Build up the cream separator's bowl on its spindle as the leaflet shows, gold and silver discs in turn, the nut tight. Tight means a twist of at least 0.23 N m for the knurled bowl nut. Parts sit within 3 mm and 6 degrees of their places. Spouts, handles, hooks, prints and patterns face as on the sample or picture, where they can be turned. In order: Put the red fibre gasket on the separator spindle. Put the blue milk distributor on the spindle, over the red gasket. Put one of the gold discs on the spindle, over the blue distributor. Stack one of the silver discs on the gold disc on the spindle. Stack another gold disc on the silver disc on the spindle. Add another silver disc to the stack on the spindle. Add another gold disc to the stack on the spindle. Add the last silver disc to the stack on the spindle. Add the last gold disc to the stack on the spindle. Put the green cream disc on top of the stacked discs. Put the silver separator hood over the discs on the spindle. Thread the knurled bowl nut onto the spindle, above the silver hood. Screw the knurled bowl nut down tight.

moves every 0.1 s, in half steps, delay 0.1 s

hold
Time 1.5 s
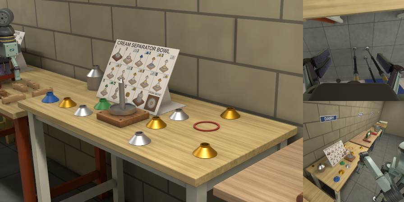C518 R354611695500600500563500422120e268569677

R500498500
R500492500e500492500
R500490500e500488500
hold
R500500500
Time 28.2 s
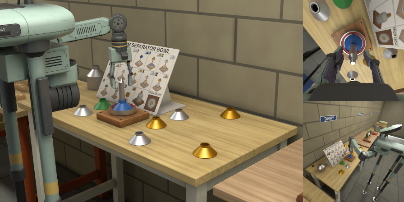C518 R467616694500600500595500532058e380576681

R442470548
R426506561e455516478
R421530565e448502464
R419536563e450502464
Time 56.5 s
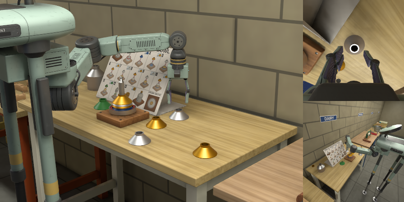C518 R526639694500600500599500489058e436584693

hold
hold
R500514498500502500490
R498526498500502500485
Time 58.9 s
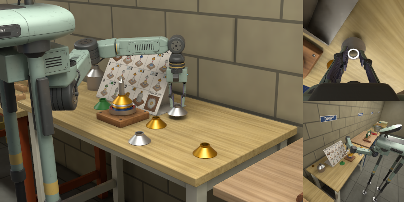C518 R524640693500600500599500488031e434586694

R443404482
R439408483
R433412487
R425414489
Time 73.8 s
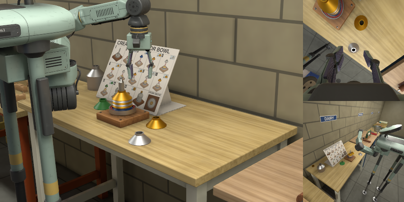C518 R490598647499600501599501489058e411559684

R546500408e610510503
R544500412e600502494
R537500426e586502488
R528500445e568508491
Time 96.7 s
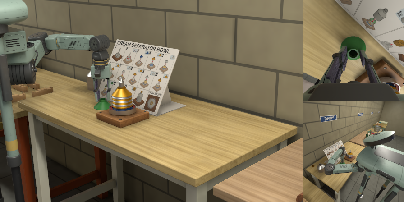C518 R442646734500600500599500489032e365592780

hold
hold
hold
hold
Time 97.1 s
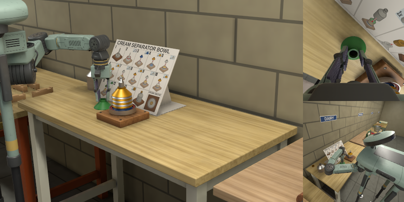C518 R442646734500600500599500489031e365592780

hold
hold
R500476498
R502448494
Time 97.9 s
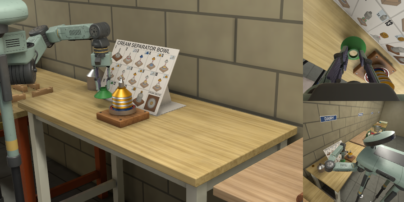C518 R444629731500600500599500489031e368584779

R528410453
R532416449
R536422444
R539426438
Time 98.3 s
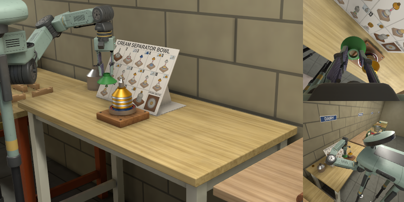C518 R451611721500600500599500489031e379572775

R541436432
R545446426
R549464422
R549480422e586494458
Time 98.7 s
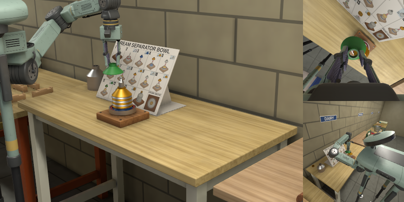C518 R460598706500600500599500489031e393562766

R541496434e577510467
R532506449
R517506473
hold
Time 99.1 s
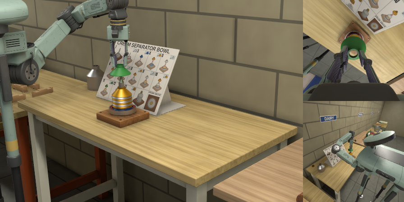C518 R467597694500600500599500489031e408561758

hold
hold
R498524500
R498546500
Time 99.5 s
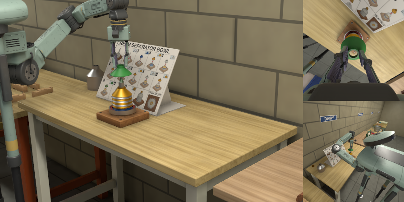C518 R468598693500600500599500489031e409561758

R500560502
R500558502
R500548500
R500536500
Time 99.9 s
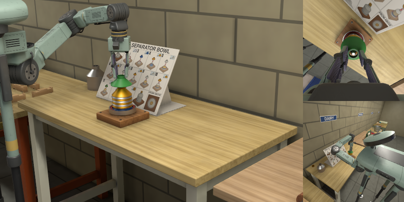C518 R467610694500600500599500489031e409565760

R500530500
R500528500
R500522500
R500514500500500500515
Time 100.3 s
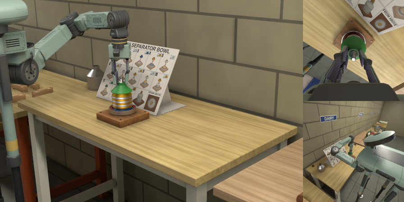C518 R468616694500600500599500489031e409568762

hold
R500502500
hold
hold
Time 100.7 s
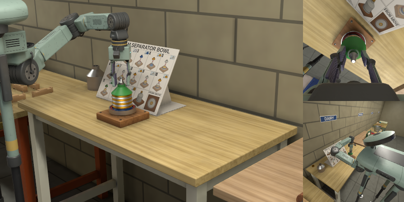C518 R467617694500600500599500489046e410569762

hold
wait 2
R500472502500500500518
R496446510
R486436539
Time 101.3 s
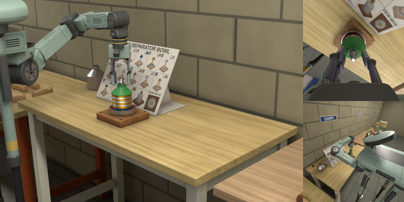C518 R468614694500600500599500489047e409568762

R475442571
R468452593
R464460598
R464466602
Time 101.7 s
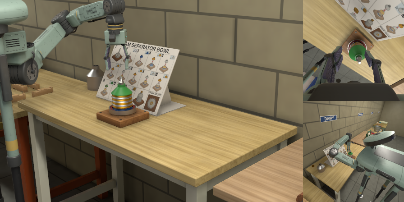C518 R462602709501600500599499489064e399566766

R464472602
R464478604e421500521
R462484606e412490514
R462488606e420498511
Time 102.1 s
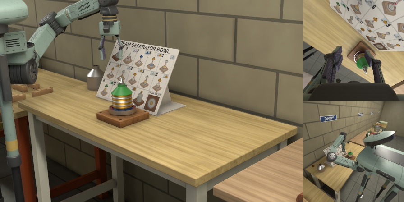C518 R455597730501600499599499489064e384569772

R464492604e426496505
R464498606e426492501
R462502606e436504503
R464508602e442504500
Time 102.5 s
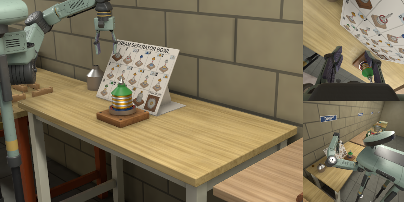C518 R447596752500600499599500489064e367567774

R464512606e442496494
R464516602e452506498
R464522602e462520504
R466530599e464512499
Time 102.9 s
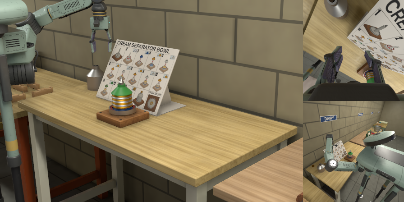C518 R438599776500600499599500489064e354570774

R464536602e464500493
R464538598e472508497
R468544595e480524505
R470552593
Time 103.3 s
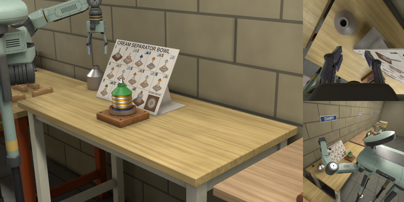C518 R432606794500600499599500489064e348571773

R470554589
R475546571
R482538553
R491522528
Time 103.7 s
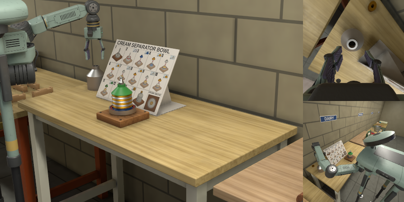C518 R426616811500600499599500489064e346578775

hold
R500500500
hold
R502502500500500500490
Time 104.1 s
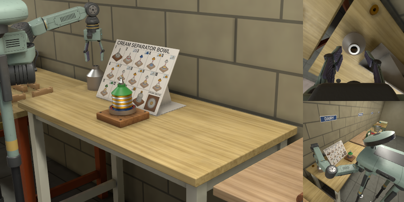C518 R425618813500600500599500489064e346579776

R502516500
R504532500500500500485
R502538500
R502536500
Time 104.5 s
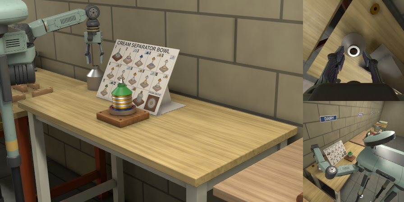C518 R425622813500600500599500489049e346581776

R500528500
R500516500
R500506498
hold
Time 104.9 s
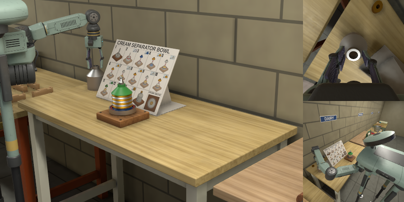C518 R425627813500600500599500489049e345584776

hold
R500500500500500500471
hold
hold
hold
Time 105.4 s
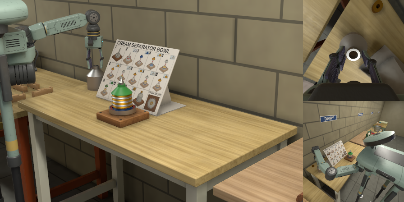C518 R425627813500600500599500489044e345584776

hold
hold
hold
hold
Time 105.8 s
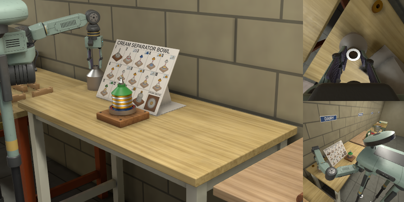C518 R426627813500600500599500489037e345584776

hold
hold
R498476494
R493448484
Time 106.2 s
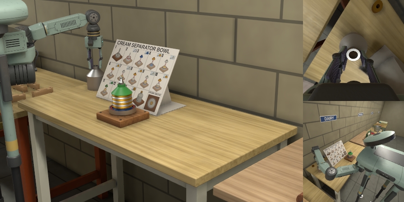C518 R426627813500600500599500489036e345584776

R489422464
R486412447
R485414433
R487420422
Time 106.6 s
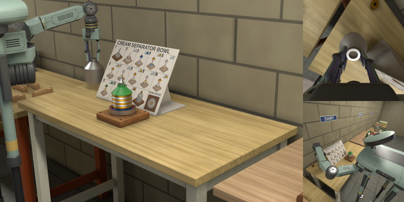C518 R424614806500600500599500489036e343577774

R493430416
R498432410
R502440408
R506446406
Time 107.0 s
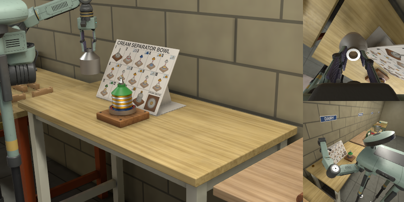C518 R422598789500600500599500489036e339569770

R514452403
R522458401e515458483
R528462399e528468491
R532464397e544482502
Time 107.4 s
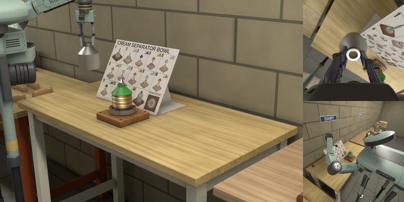C518 R425587767500600500599500489036e342559766

R536470400e550482504
R540476402e552468494
R546478400e558462488
R548482402e574480497
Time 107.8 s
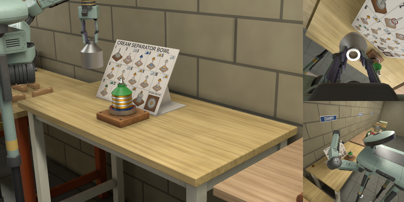C518 R433582746500600500599500489036e353553765

R552484404e592496506
R554488406e596498502
R558490408e602496492
R560492405e607498486
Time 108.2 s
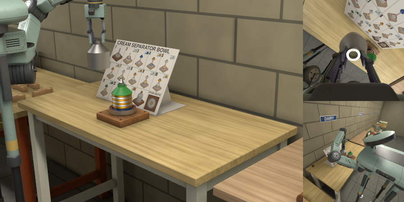C518 R442579729500600500599500489036e367552766

R562494409e613506483
R562496411e607502472
R563498415e607508466
R563500417e596502458
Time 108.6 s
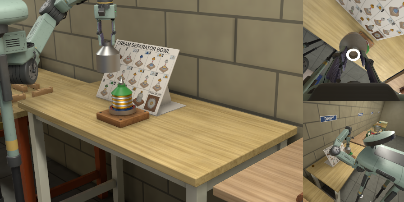C518 R457578707500600500599501489036e396553759

R557500428
R544500444e559500464
R523498473e535508483
R508500494
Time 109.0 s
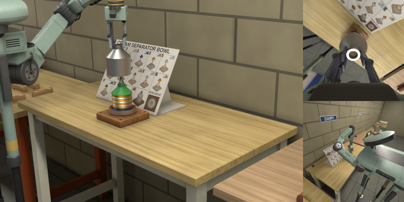C518 R466578694500600500599500489036e407552753

hold
hold
R500522500
R500546500
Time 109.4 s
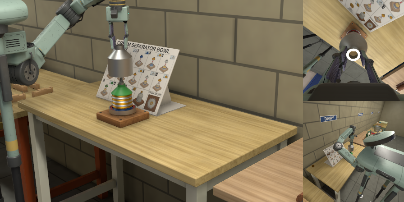C518 R467579693500600500599500489036e409554753

R500570502
R500578500
R500584500
R500582500
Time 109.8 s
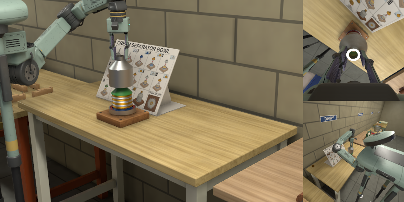C518 R467592693500600500599500489036e409559756

R500578500
R498568500
R500550500
R500534500
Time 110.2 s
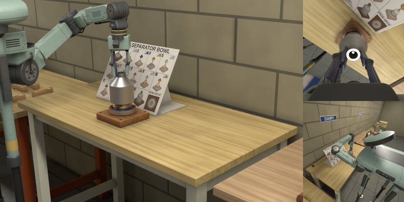C518 R467609693500600500599500489036e410566760

R500522500
R500514500500500500516
hold
hold
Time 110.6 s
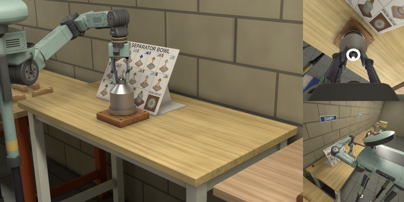C518 R468614693500600500599500489038e410569762

hold
hold
hold
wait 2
R496472506500494500506
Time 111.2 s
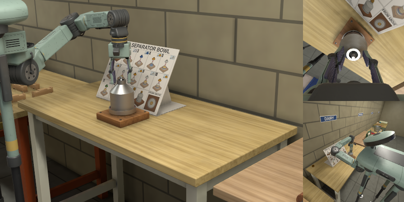C518 R468614693500600500599500489052e410569761

R493444516500488500500
R480432543500480500500
R469438571500474500500
R460450594500468500500
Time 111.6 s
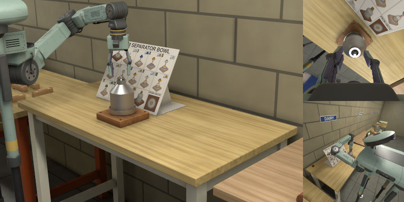C518 R466605697500600500600500497058e406565762

R458464600500468500500
R456476606500468502500
R458484608500468502500
R458490608502470502500
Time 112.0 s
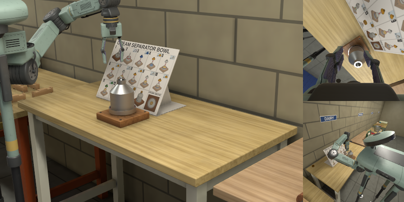C518 R457597717501600500598499519058e388564769

R461496610502470502500
R463500610502468500500
R462504608500468500500e426512509
R465508612500468500500
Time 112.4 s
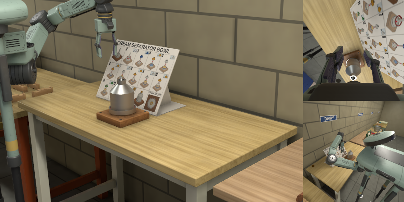C518 R449596740500600500591500541058e371567773

R467512611502470500500
R471516609502470502500e442490492
R471518609502470502500e447484488
R473520613502470500500e460496494
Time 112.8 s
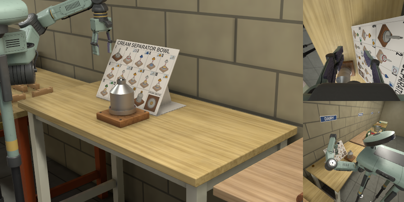C518 R442598763500600499580500560058e358569774

R477526611500470500500
R481530611500470500500
R484532609502470500500
R488536609502470500500
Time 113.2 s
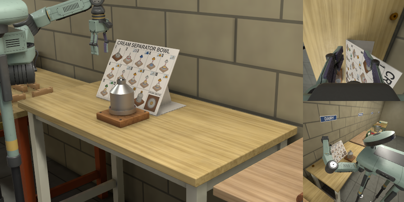C518 R436603786500600499565501576058e351570774

R492542606502470500500
R498548606502470500500
R504552604502470500500
R514556599502470500500
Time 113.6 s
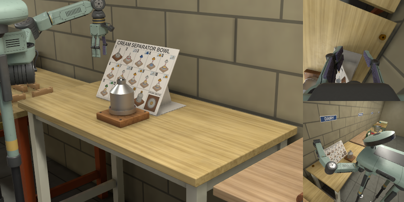C518 R434611809500600499547501588058e354575776

R520560597502470500500
R530566591504472500500
R537570583504472500500
R549576574502470500500
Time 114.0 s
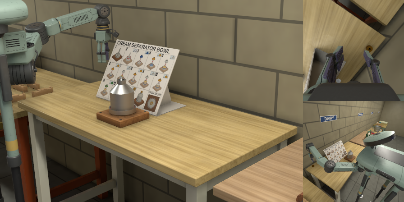C518 R437623829500600499527501596058e365581778

R557578564502472500500
R556570548504476500500
R547554530504482500500
R529528515502490500500
